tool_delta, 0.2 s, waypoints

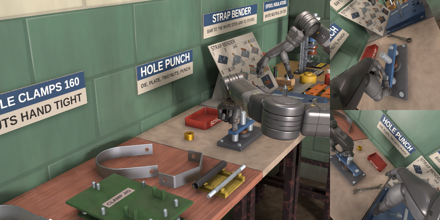R 407 400 1518, 0 100 0, -92 0 38, 96, tips 15 -12 123, 21 106 124, 4 106 125, -13 107 122, -28 104 102. L 223 548 1344, 1 100 0, -5 0 -100, 6, tips 18 -30 106, 18 -60 107, 6 -43 74, -10 -40 66, -21 -39 59. Base. Camera 606, -1 33 95, 100 4 0

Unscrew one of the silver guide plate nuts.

R500500500500500500500 L500500500500500499494t501491496i502508496m500500497r500500497l501500497 B500500500
